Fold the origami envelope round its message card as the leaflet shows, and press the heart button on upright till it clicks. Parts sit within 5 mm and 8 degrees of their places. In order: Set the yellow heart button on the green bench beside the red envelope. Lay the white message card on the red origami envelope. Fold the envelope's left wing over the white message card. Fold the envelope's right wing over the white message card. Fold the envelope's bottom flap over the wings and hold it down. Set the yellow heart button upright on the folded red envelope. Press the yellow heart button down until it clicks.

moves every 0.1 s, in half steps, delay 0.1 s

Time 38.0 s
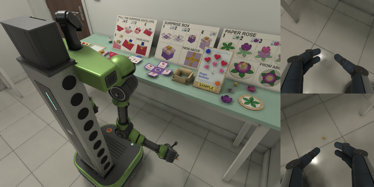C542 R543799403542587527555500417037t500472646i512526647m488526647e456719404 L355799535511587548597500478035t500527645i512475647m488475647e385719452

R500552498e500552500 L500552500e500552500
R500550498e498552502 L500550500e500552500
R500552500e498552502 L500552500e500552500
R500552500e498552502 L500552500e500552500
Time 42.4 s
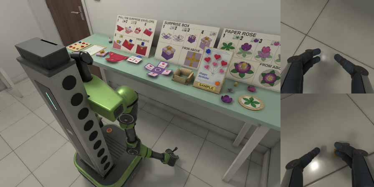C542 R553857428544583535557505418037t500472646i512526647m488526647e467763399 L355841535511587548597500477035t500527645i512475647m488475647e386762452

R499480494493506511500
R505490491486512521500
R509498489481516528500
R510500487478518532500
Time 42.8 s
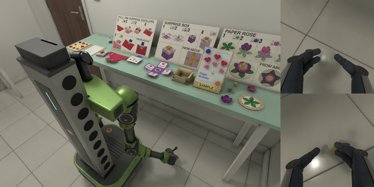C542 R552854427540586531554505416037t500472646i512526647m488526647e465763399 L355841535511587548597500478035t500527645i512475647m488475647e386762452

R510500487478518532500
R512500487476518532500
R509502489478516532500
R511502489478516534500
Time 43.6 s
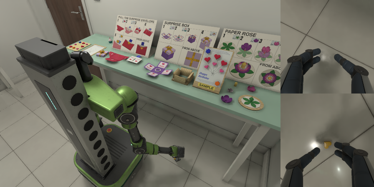C542 R555855422506600500534498406037t500472646i512526647m488526647e480762400 L355841535511587548597500477035t500527645i512475647m488475647e386762452

R500500498498502504500
hold
hold
hold
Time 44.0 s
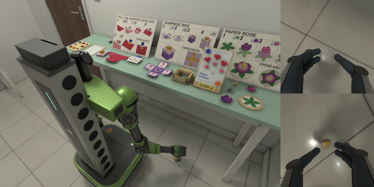C542 R555855421501600497532496405037t500472646i512526647m488526647e482762400 L355841535511587548597500477035t500527645i512475647m488475647e386762452

hold
R503506508500510500500
R506514515500516500500
R506524515500516500500
R505530509t500504500i500496500m500496500
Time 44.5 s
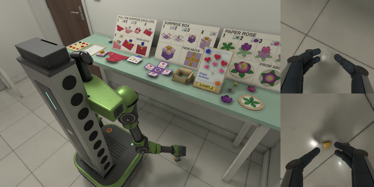C542 R556857423501600496526496404037t500472646i512526647m488526647e483762401 L355841535511587548597500478035t500527645i512475647m488475647e386762452

R502528502t500505500i500495500m500495500
R502520500t500505500i500495500m500495500
R500510500t500505500i500495500m500495500
Rt500505500i500495500m500495500
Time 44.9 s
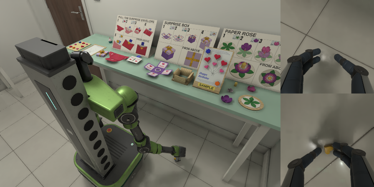C542 R556862423501600496524496403028t500477646i512522647m488522647e486761401 L355841535511587548597500477035t500527645i512475647m488475647e386762452

Rt500505500i500495500m500495500
Rt500505500i500495500m500495500
Rt500506500i500495500m500495500
Rt500506500i500495500m500495500
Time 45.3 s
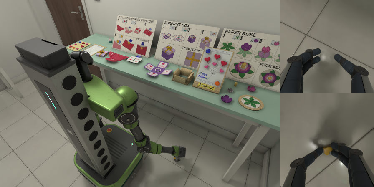C542 R556862424501600497524497403018t500482646i512516647m488516647e486761401 L355841535511587548597500478035t500527645i512475647m488475647e386762452

Rt500501500i500495500m500495500
Ri500500499m500494500
Ri500501499m500494499
Rm500493499
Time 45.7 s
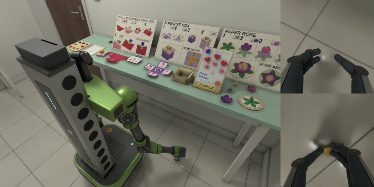C542 R556862423501600497524497403014t500482646i512514647m488512647e486761401 L355841535511587548597500477035t500527645i512475647m488475647e386762452

Rm500493499
Rm500493499
Rt500503499i500499500m500497499
Rm500498498
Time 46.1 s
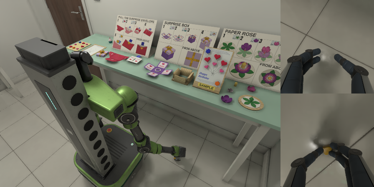C542 R556862423501600497524496403014t500482646i512515646m488510648e486761401 L355841535511587548597500477035t500527645i512475647m488475647e386762452

hold
hold
hold
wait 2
R498490500
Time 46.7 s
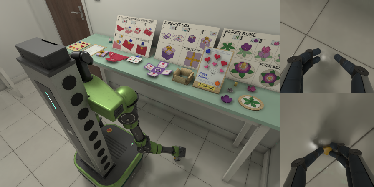C542 R556862424501600497524496403014t500482646i512515646m488511647e486761401 L355841535511587548597500478035t500527645i512475647m488475647e386762452

R498478498500500498500
R495456491505494492500
R490436483508488485500
R481422470510482481500
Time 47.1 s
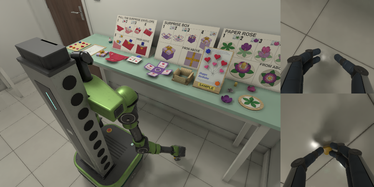C542 R556859423502600497525497403014t500482646i512515646m488511647e483762401 L355841535511587548597500477035t500527645i512475647m488475647e386762452

R475418457510482479500
R468420444510482481500
R465426438510482481500
R463434437510480479500
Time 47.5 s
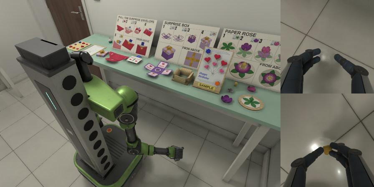C542 R551843415515599505536499407014t500482646i512515646m488511647e468763399 L355841535511587548597500477035t500527645i512475647m488475647e386762452

R465442440510480479500
R469454450510482479500
R476468461510482481500
R484482478
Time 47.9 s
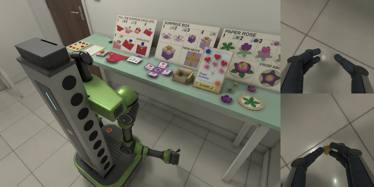C542 R546833406527595514546500411014t500482646i512515646m488511647e458763401 L355841535511587548597500477035t500527645i512475647m488475647e386762452

R491492489503494494500
R498498498
R500500500
hold
hold
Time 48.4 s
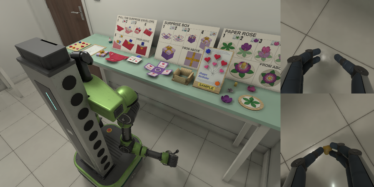C542 R544832404530594517550500413014t500482646i512515646m488511647e456762403 L355841535511587548597500478035t500527645i512475647m488475647e386762452

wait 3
R502500498
hold
hold
R500500500
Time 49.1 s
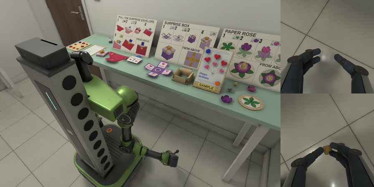C542 R545832404530594517550500413014t500482646i512515646m488511647e456762403 L355841535511587548597500477035t500527645i512475647m488475647e386762452

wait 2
R500498500 L500498500
R500494500e500494500 L500492500e500494500
R500486500e500486500 L500486500e500486500
R500478500e500476500 L500478500e500476500
R500470500e500470500 L500472500e500470500
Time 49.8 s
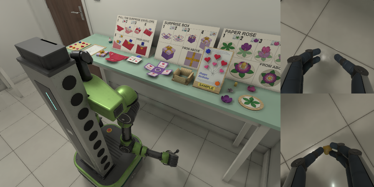C542 R545831404530594517550500413014t500482646i512515646m488511647e456761403 L355839535511587548597500478035t500527645i512475647m488475647e386761452

R500462500e500462500 L500462500e500462500
R500454500e500456500 L500456500e500456500
R500448500e498450500 L500448500e502450498
R500442500e498448500 L500442500e502448498
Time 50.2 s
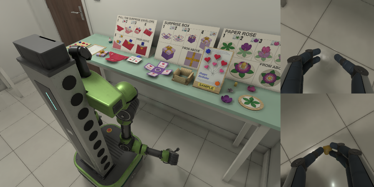C542 R545824404530594517550500413014t500482646i512515646m488511647e456755403 L355832535511587548597500478035t500527645i512475647m488475647e386755452

R500438500e498448500 L500436500e502448496
R500440500e498448500 L500438500e502448498
R500446500e498448500 L500446500e502448498
R500450500e500448500 L500450500e500448500
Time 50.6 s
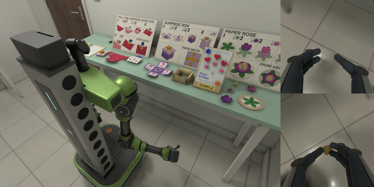C542 R545813404530594517550500413014t500482646i512515646m488511647e456746403 L355822535511587548597500477035t500527645i512475647m488475647e386746451

R500450500e500448500 L500452500e500448500
R500448500e500448500 L500448500e500448500
R500446500e500448500 L500448500e500448500
R500446500e500448500 L500446500e500448500
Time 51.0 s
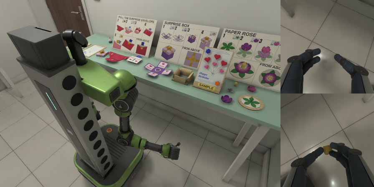C542 R545804404530594517550500413014t500482646i512515646m488511647e456737403 L355813535511587548597500478035t500527645i512475647m488475647e386737452

R500448500e500448500 L500448500e500448500
R500448500e500448500 L500446500e500448500
R500448500e500448500 L500448500e500448500
R500446498e500448500 L500446500e502448500
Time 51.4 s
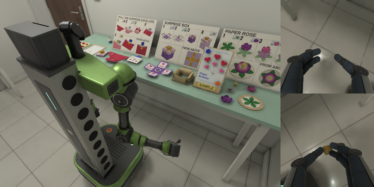C542 R545795404530594517550500413014t500482646i512515646m488511647e456728403 L355804535511587548597500477035t500527645i512475647m488475647e386728452

R500448498e500448500 L500448500e500448500
R500448498e500448500 L500450500e500448500
R500446500e500448500 L500448500e500448500
R500448500e500448500 L498448500e500448500
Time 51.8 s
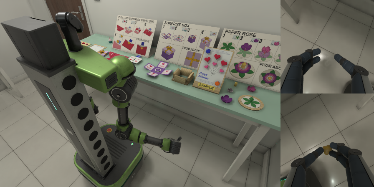C542 R545786404530594517550500413014t500482646i512515646m488511647e456719403 L355795535511587548597500478035t500527645i512475647m488475647e386719452

R498448500e500448500 L498448500e500448500
R498450500e500448500 L500450500e500448500
R498448500e500448500 L500448500e502448498
R500448500e500448500 L500448500e502448498
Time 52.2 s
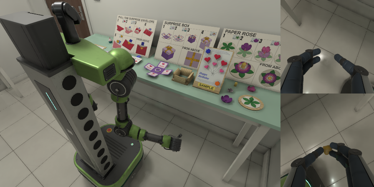C542 R545777404530594517550500413014t500482646i512515646m488511647e456710403 L355786535511587548597500478035t500527645i512475647m488475647e386710452

R500450500e500448500 L500448498e502448500
R500448500e500448500 L500448498e502448500
R500448500e500448500 L500448500e500448500
R500446500e500448500 L500448500e500448500
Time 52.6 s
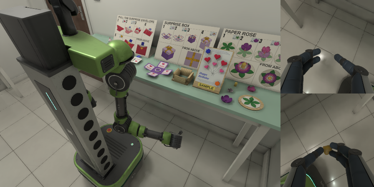C542 R545768404530594517550500413014t500482646i512515646m488511647e455701403 L355776535511587548597500478035t500527645i512475647m488475647e386701452

R500446500e500448500 L500446500e500448500
R500446500e500448500 L500446500e502448500
R500448500e500448500 L500448500e500448500
R500450500e500448500 L500450500e500448500
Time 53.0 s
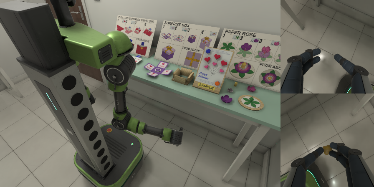C542 R545759404530594517550500413014t500482646i512515646m488511647e455692403 L355767535511587548597500478035t500527645i512475647m488475647e386691451

R500448498e500448500 L498448500e500448500
R500450498e500448500 L498448500e500448500
R500446498e500448500 L498446500e502448500
R500448500e500448500 L500450500e500448500
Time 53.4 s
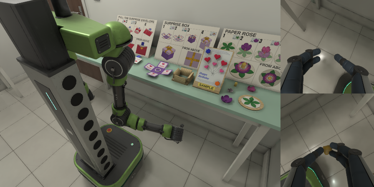C542 R545750404530594517550500413014t500482646i512515646m488511647e456682403 L355758535511587548597500478035t500527645i512475647m488475647e386682452

R500446500e500448500 L500448500e502448498
R498448500e500448500 L500448500e502448498
R498450500e500448500 L500448500e502448498
R500454500e500448500 L500452498e500448500
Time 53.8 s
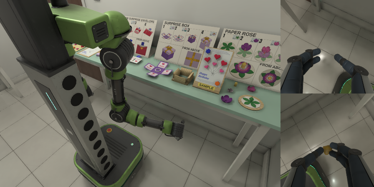C542 R545741404530594517550500413014t500482646i512515646m488511647e456673403 L355749535511587548597500478035t500527645i512475647m488475647e386673452

R500458500e502448500 L500460498e498448502
R500466500e502456498 L500466500e498456502
R500474500e502468500 L500474500e500468502
R500484500e500482500 L500482500e500482500
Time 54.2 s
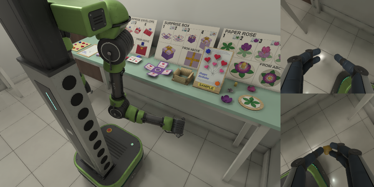C542 R545734404530594517550500413014t500482646i512515646m488511647e456664403 L355742535511587548597500477035t500527645i512475647m488475647e386664452

R500490498
hold
hold
hold
hold
